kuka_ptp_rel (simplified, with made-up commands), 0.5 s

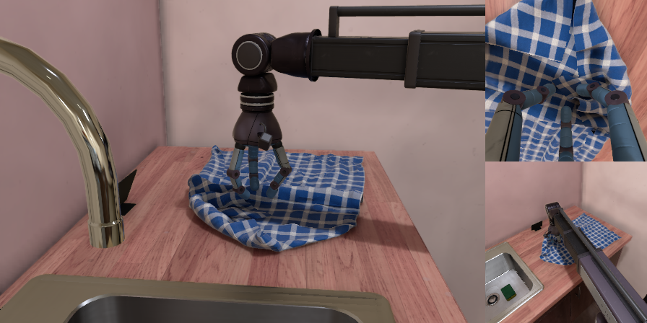R joints 66 126 126 0 -90 -1, 335 -631 58, 0 0 -100, 43 -90 0, 37, tips 0 -27 147, 23 13 146, -23 13 146. Torso joints 734. Camera 896 -37 369, -63 -71 -30, -75 66 -1

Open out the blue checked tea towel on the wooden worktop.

GRIP(37.8)
SET_torso({t1 -34.2})
